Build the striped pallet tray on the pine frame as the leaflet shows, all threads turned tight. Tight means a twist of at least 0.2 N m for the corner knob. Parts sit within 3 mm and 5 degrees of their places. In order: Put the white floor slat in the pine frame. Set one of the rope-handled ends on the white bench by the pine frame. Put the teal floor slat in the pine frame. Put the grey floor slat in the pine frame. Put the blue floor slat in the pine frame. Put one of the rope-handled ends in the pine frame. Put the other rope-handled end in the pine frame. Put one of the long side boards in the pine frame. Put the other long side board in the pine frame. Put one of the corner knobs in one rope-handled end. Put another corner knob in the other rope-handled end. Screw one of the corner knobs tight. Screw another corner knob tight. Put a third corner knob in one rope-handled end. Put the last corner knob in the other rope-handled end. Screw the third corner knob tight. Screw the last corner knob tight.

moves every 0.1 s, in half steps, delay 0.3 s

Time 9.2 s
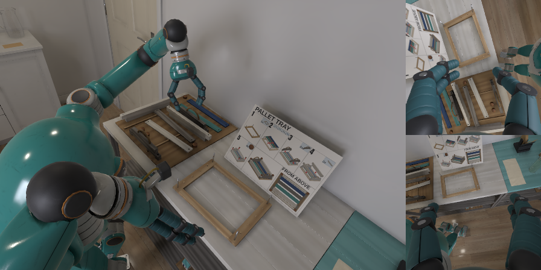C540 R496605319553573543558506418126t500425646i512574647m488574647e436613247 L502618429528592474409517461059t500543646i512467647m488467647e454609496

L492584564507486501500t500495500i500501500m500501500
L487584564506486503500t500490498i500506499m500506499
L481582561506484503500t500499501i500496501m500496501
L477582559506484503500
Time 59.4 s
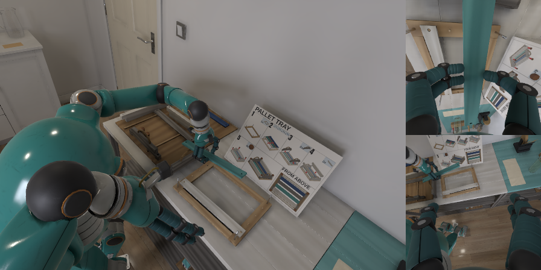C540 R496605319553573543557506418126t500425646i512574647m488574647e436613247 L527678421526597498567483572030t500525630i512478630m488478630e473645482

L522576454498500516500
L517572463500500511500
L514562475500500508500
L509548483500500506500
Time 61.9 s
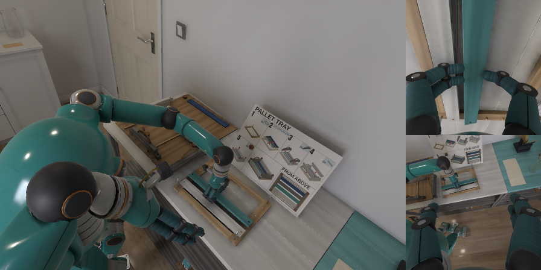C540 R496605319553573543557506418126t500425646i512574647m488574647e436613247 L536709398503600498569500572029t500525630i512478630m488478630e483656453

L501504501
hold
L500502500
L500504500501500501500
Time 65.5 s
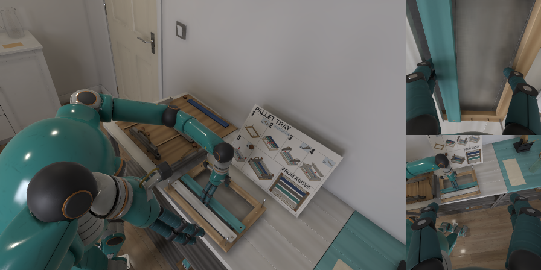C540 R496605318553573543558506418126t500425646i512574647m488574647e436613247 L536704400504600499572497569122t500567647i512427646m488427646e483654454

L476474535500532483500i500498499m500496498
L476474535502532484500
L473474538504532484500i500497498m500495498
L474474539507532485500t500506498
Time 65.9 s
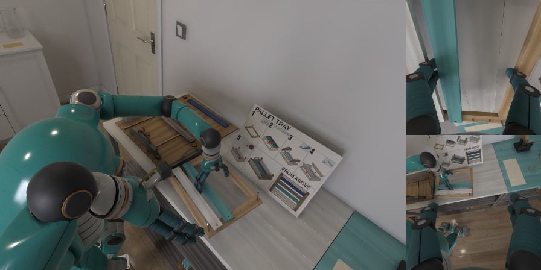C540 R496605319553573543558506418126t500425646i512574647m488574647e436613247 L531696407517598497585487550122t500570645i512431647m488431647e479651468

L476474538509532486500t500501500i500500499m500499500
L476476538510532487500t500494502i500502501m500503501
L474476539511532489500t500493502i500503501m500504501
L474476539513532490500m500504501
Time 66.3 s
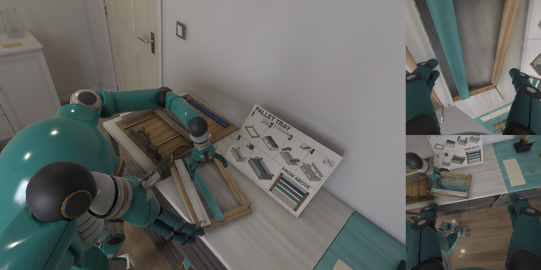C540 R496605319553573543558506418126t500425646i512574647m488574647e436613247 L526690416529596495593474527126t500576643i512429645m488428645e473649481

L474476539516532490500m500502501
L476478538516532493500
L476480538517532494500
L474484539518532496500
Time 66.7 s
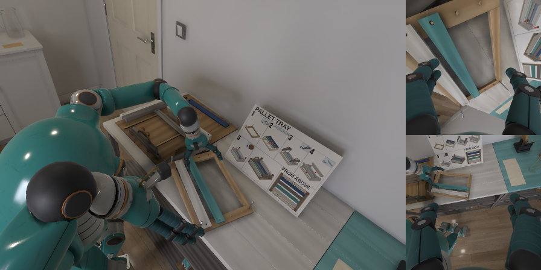C540 R496605319553573543558506418126t500425646i512574647m488574647e436613247 L521684424537593496593463501121t500570645i512431646m488431646e466645491

L474490539518532499500
L474496539517532500500
L476500541518532502500
L476500541518532502500
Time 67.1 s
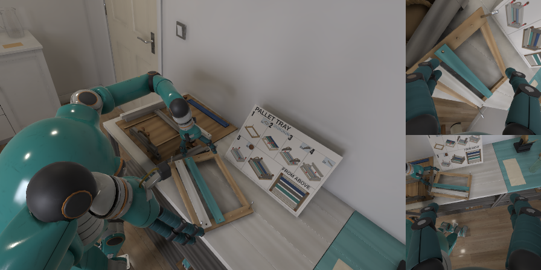C540 R496605319553573543558506418126t500425646i512574647m488574647e436613247 L515680433540592498588461473120t500569645i512432646m488432647e458640499

L476502538517532503500
L476504538517532503500
L474506539520532503500
L476506541520532503500
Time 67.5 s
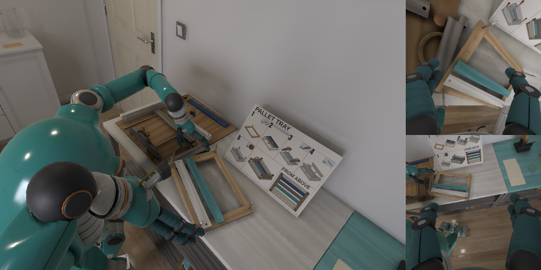C540 R496605319553573543558506418126t500425646i512574647m488574647e436613247 L510680442540592501578467447120t500569645i512432646m488432647e450637505

L477508539518532504500
L474508539518532504500
L474508539518532504500
L476506538517530506500
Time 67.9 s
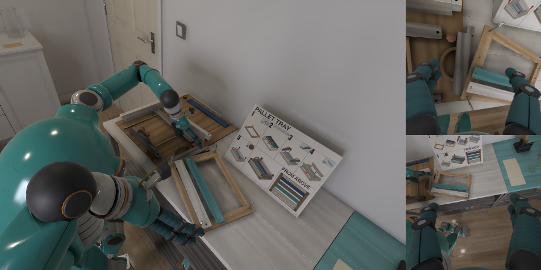C540 R496605319553573543558506418126t500425646i512574647m488574647e436613247 L504681452539592505560479423120t500569645i512432646m488432647e439634511

L476508538517530506500
L477508539517532506500
L476508541517532506500
L474506539517532509500
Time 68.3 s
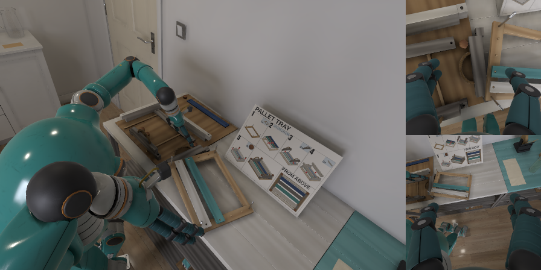C540 R496605319553573543558506418126t500425646i512574647m488574647e436613247 L499683460537592509543491410120t500569645i512432646m488432647e432632514

L476506538515532510500
L477508539514532511500
L477508539513532513500
L477506539513532513500
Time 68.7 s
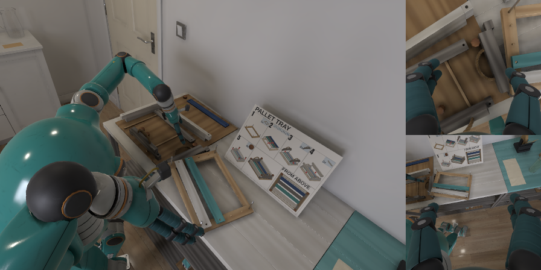C540 R496605319553573543558506418126t500425646i512574647m488574647e436613247 L494684469535593512520505402120t500569645i512432646m488432647e422628516

L476506538511532514500
L476506538508532517500
L478508538506532517500
L478508538504532518500
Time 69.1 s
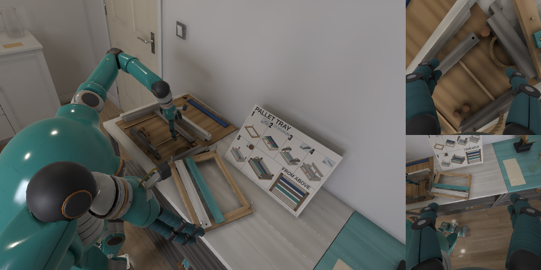C540 R496605319553573543558506418126t500425646i512574647m488574647e436613247 L488686478529595513494516401120t500569645i512432646m488432647e414625517

L477508539503532517500
L478508538500534517500
L478510538500534517500
L478512538497532517500
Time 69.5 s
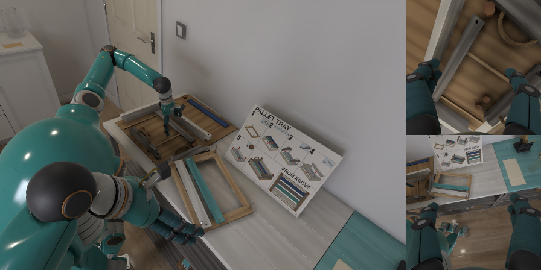C540 R496605319553573543557506418126t500425646i512574647m488574647e436613247 L483688486520597511468517407120t500569645i512432646m488432647e408622517

L478516538494532517500
L480518534494530514500
L483518531494526511500
L486518525496522510500
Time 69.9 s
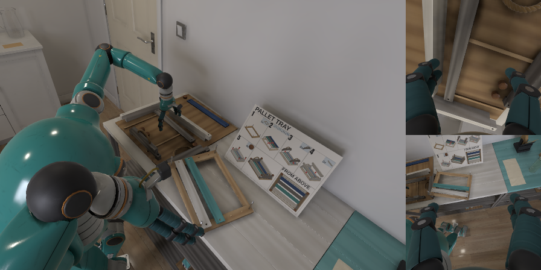C540 R496605319553573543558506418126t500425646i512574647m488574647e436613247 L478690495509599506444511418120t500569645i512432646m488432647e403620516

L490516518496516507500
L494510511496512504500
L497504506
L499502501
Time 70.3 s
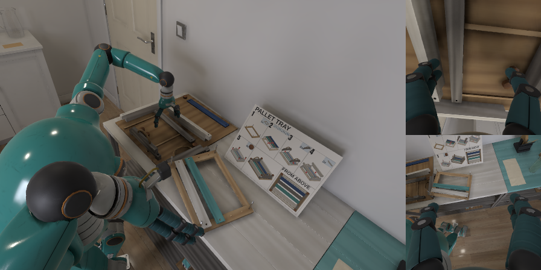C540 R496605319553573543557506418126t500425646i512574647m488574647e436613247 L474695501501600501428501431120t500569645i512432646m488432647e402621516

hold
hold
hold
hold
hold
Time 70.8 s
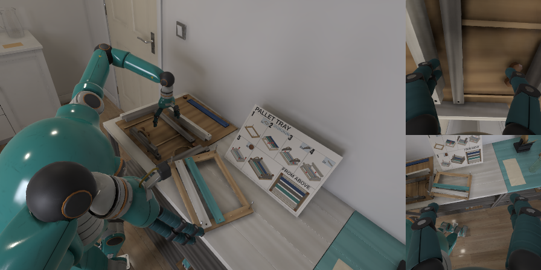C540 R496605319553573543557506418126t500425646i512574647m488574647e436613247 L474695502500600500426500432120t500569645i512432646m488432647e402621516

L503480497501498499500t500493500i500508500m500507500
L509460492504494496500t500488500i500514500m500512500
L517452480510486490500i500513500m500512500
L526454469511480483500t500492500i500513500m500511500
L529468463511478480500t500495500i500513500m500512500
L531480461510476479500t500496500i500513496m500512500
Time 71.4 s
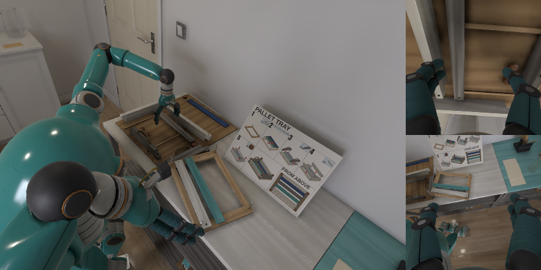C540 R496605319553573543557506418126t500425646i512574647m488574647e436613247 L475690501503600502429504430103t500561645i512441646m488440647e401620516

L534488458506474477500t500495500i500513492m500512496e521504502
L537492458503472477500t500492500i500514485m500512490e525504503
L539498456497470480500t500491499i500506492m500513484
L540502452494470483500t500490495i500504493m500507489
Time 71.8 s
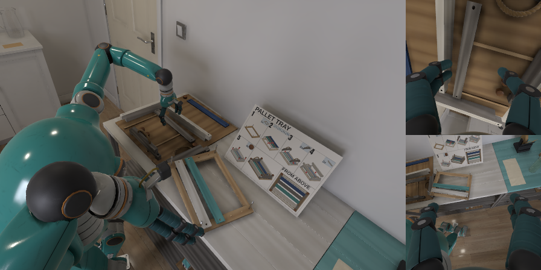C540 R496605319553573543557506418126t500425646i512574647m488574647e436613247 L482683493517598512444520419082t500554646i512457644m488454647e403620516

L541504451490470487500t500490492i500502497m500503494
L543506452487468490500t500490489i500502497m500501498
L543508452486468491500t500494492
L541510451486470491500t500497494
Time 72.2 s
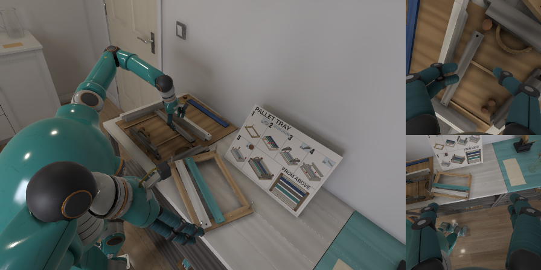C540 R496605319553573543557506418126t500425646i512574647m488574647e436613247 L491683482527595515467524409059t500543643i512467633m488468632e412622517

L543512449485468493500t500498496m500500499
L543514449484468496500t500497497m500499500
L543518449486468500500t500498501i500502499m500502499e567522479
L541520454489470506500t500500501i500500499m500500499
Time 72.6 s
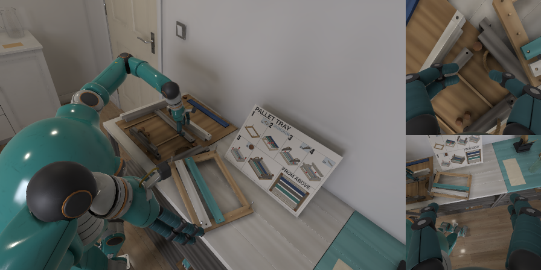C540 R496605319553573543557506418126t500425646i512574647m488574647e436613247 L500684471530595511491514401049t500535633i512468631m488469631e425629515

L540520455489470511500t500500499i500499500m500500499
L539522456490470515500i500499500m500499500
L536522459494472520500t500499498
L533524462494476523500
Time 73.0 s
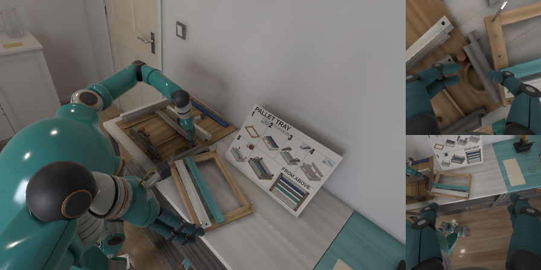C540 R496605319553573543557506418126t500425646i512574647m488574647e436613247 L509688460525596508515504401047t500533632i512469630m488469630e440635510

L529526466498478521500
L526528472501482518500
L519530479500486514500
L510528487501490510500
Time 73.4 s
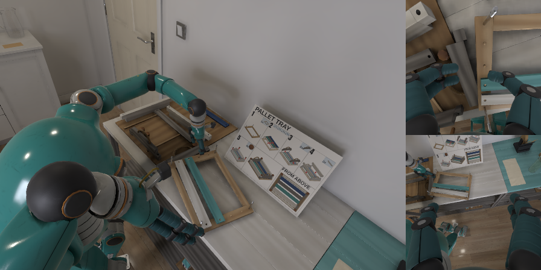C540 R496605319553573543557506418126t500425646i512574647m488574647e436613247 L517694451508599507535503406047t500533630i512468630m488469630e456640501

L506518494
hold
L500500500
hold
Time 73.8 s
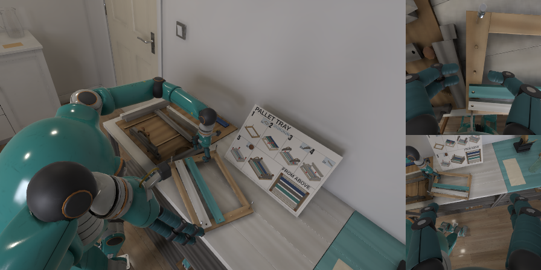C540 R496605319553573543557506418126t500425646i512574647m488574647e436613247 L520700447497600508543509410047t500533630i512468630m488469630e465643493

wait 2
L500500500499500501500
hold
L500500500500500500500
hold
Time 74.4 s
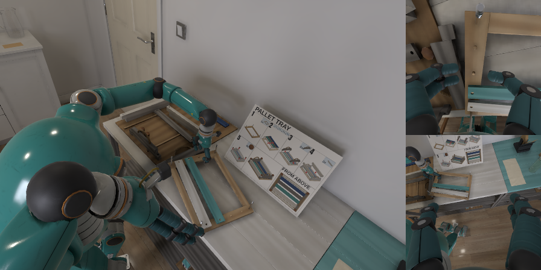C540 R496605319553573543557506418126t500425646i512574647m488574647e436613247 L520700447498600508543508410047t500533630i512468630m488469630e465644492

L500502500
L497514500
L496528501497500500500
L496530501
L497524503
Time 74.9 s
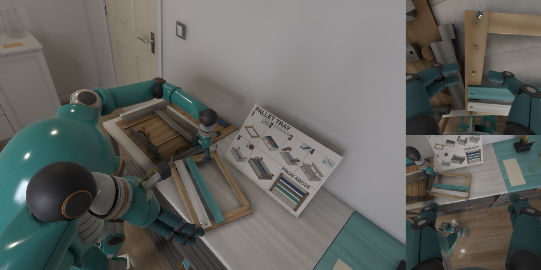C540 R496605319553573543557506418126t500425646i512574647m488574647e436613247 L520700447497600508543508410047t500533630i512468630m488469630e465644492

L499514501
hold
L500500500
hold
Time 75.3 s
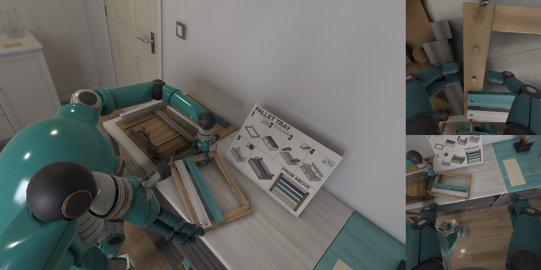C540 R496605319553573543557506418126t500425646i512574647m488574647e436613247 L519706447497600506543507410047t500533630i512468630m488469630e464647493

hold
Lt500496499i500505500m500505500
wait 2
Lt500495500i500505500m500505500
Li500505500m500505500
Lt500496500
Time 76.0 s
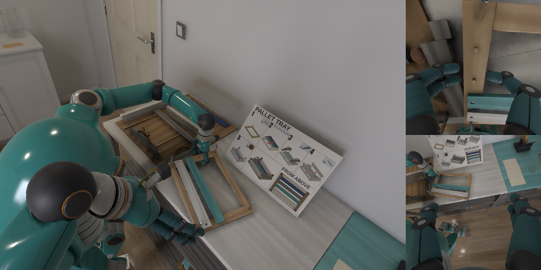C540 R496605319553573543557506418126t500425646i512574647m488574647e436613247 L519707447497600507543507410041t500530629i512471630m488471630e464647493

L500500500t500502500i500505500m500505500
Lt500499499i500502499m500502499
Lt500492496i500506497m500506497
Lt500486494i500509496m500509496
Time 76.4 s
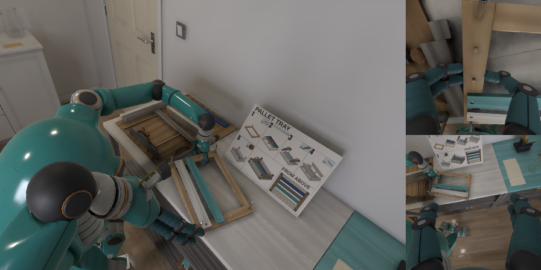C540 R496605319553573543557506418126t500425646i512574647m488574647e436613247 L519707447497600507543507410033t500527630i512476631m488476631e464647493

Lt500485493i500511495m500511495
Lt500485493i500512495m500512495
L500496500501500501500i500513495m500513495
L501490499503500503500
L501488493504496501500
L504492487503492500500
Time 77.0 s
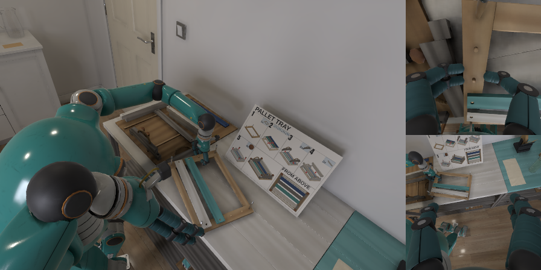C540 R496605319553573543557506418126t500425646i512574647m488574647e436613247 L519707447497600507543507410030t500525629i512478630m488478630e464647493

L504496484501492501500
L504498484500490500500
L504500484500490500500
L504500484500490500500
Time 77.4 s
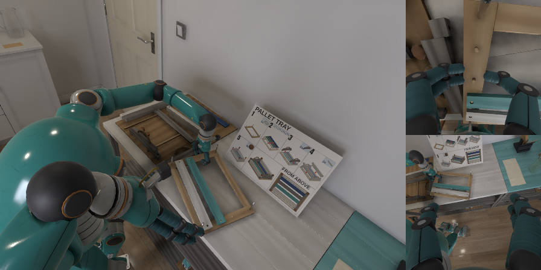C540 R496605319553573543557506418126t500425646i512574647m488574647e436613247 L520705446496600509546509412030t500525629i512478630m488478630e466646491

L504500484500488500500
L504500484500488500500
L504500484500488500500
L504502484500488500500
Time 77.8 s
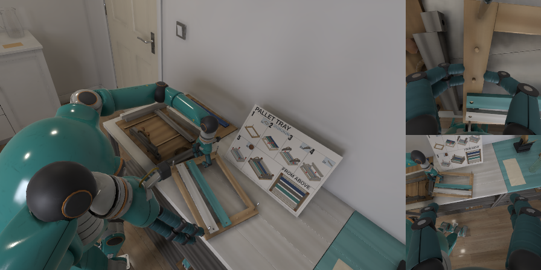C540 R496605319553573543557506418126t500425646i512574647m488574647e436613247 L520705442495600508552509415030t500525629i512478630m488478630e468647489

L504504484499490499500
L504508484499490499500
L502512484497490497500
L503514486497490497500
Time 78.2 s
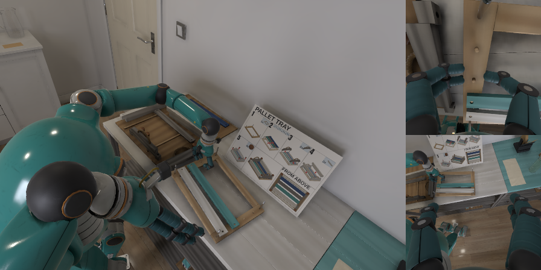C540 R496605319553573543557506418126t500425646i512574647m488574647e436613247 L521705439495600507559509420030t500525629i512478630m488478630e470648486

L503514486496490496500
L504516484496490496500
L504516487496492496500
L502518490496494496500
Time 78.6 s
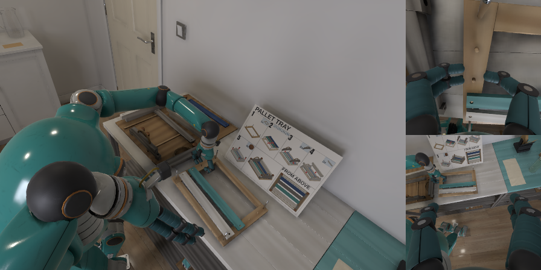C540 R496605319553573543557506418126t500425646i512574647m488574647e436613247 L522708435496600504564506424030t500525629i512478630m488478630e470649485

L500516494496496496500
L500512497497498497500
L501508499
L500504500
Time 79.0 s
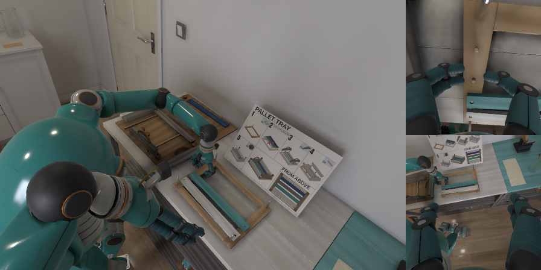C540 R496605319553573543557506418126t500425646i512574647m488574647e436613247 L522712433499600501568501427030t500525629i512478630m488478630e470652485

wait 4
L500500500500500500500t500492497i500506497m500507497
Lt500499500i500501500m500501500
Lt500502500i500499500m500499500
Lt500503500i500498500m500497500
L500502500t500504500i500496500m500496500
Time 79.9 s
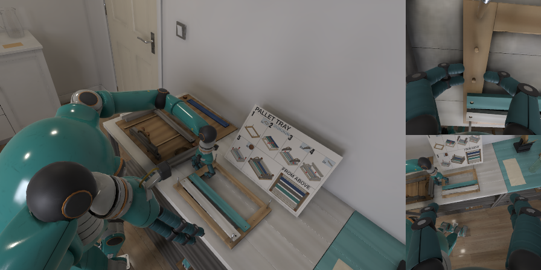C540 R496605319553573543557506418126t500425646i512574647m488574647e436613247 L523713432501600500568499427031t500526629i512478630m488477630e469654485

Lt500505501i500493500m500494500
Lt500504500
Lt500501500i500496500
hold
hold
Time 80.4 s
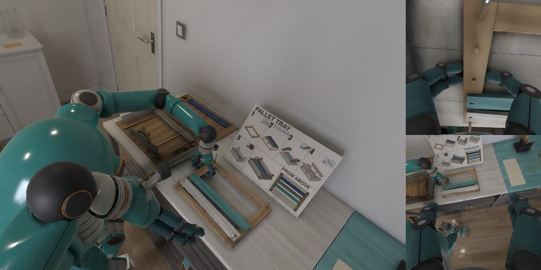C540 R496605319553573543557506418126t500425646i512574647m488574647e436613247 L523714432500600500568499427039t500530629i512474631m488473631e469654485

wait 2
L500488500
L500468497499500499500
L500452483499500493500
L500446460499500482500
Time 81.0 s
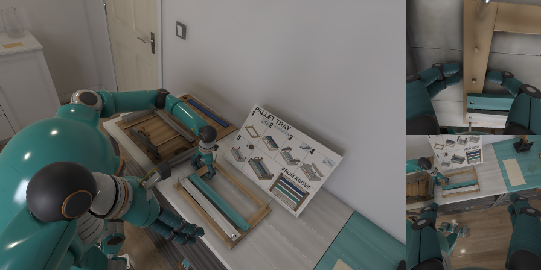C540 R496605319553573543557506418126t500425646i512574647m488574647e436613247 L523714432500600500568499427044t500531629i512470631m488470631e469654485

L502448434499500476500
L502462414496500476500
L504474404495502480500
L505484400496502487500
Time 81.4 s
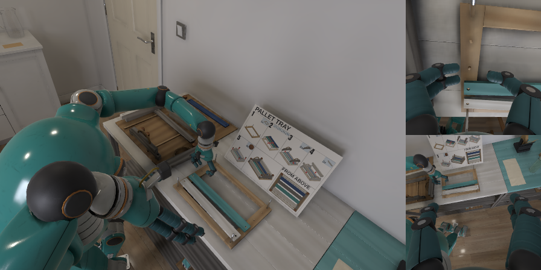C540 R496605319553573543557506418126t500425646i512574647m488574647e436613247 L523704428508600499568494427044t500531629i512470631m488470631e469650486

L505490400497500494500
L505498400497500500500
L507504401500502506500
L508510402504502510500
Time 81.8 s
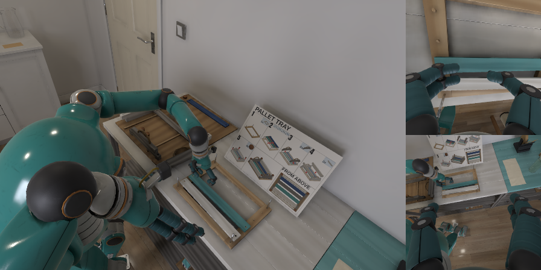C540 R496605319553573543557506418126t500425646i512574647m488574647e436613247 L524698407522597496566482427044t500531629i512470631m488470631e476649476

L506518412508500514500
L505524425513500516500
L505526448511500514500
L502528467507500510500
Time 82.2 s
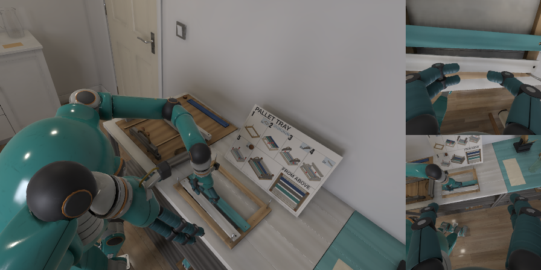C540 R496605319553573543557506418126t500425646i512574647m488574647e436613247 L525699385518598496566485426044t500531629i512470631m488470631e484648456

L502522484504500504500
L501510493
hold
hold
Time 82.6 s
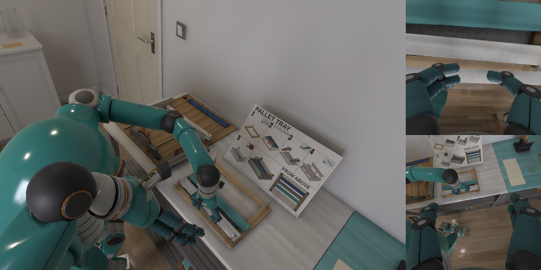C540 R496605318553573543557506418126t500425646i512574647m488574647e436613247 L525704373507600505567499426044t500531629i512470631m488470631e486649437

hold
hold
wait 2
L500506500
L499514499
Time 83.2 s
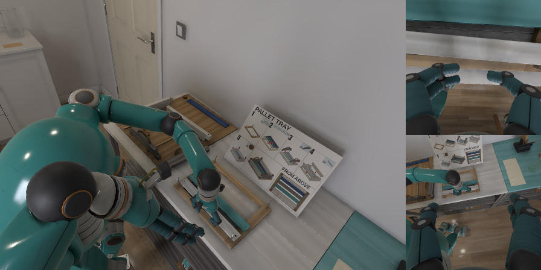C540 R496605319553573543557506418126t500425646i512574647m488574647e436613247 L525706372507600505567499426044t500531629i512470631m488470631e486649436

L499518499
L500516500
L500514500
L500512500
L501508501
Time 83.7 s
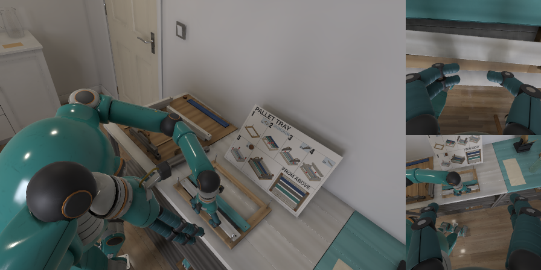C540 R496605319553573543557506418126t500425646i512574647m488574647e436613247 L525708372507600505567499426044t500531629i512470631m488470631e486650436

L503504503
L504502504
L504500504
L503500503
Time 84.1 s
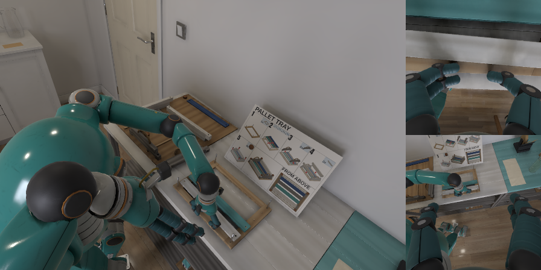C540 R496605319553573543557506418126t500425646i512574647m488574647e436613247 L525711372507600505567499426044t500531629i512470631m488470631e486652435

L504500504
hold
L503500503
L501500501
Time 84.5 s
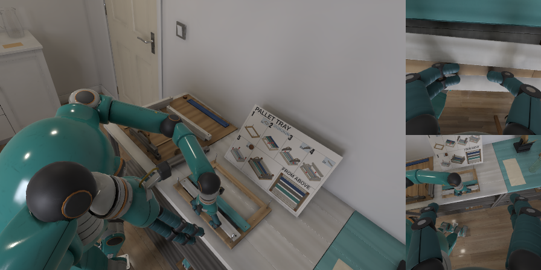C540 R496605319553573543557506418126t500425646i512574647m488574647e436613247 L526711373507600505567499426044t500531629i512470631m488470631e486652436

L503500503
L501500501
hold
hold
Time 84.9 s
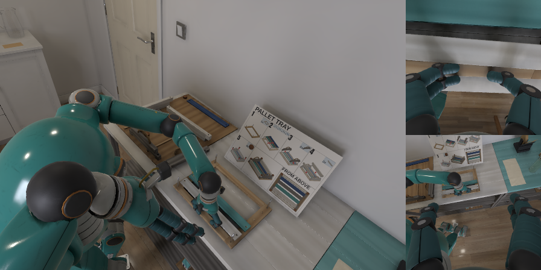C540 R496605319553573543557506418126t500425646i512574647m488574647e436613247 L526711374507600505567499426044t500531629i512470631m488470630e486652436

hold
hold
L500500500
hold
L501500501
hold
L501500501
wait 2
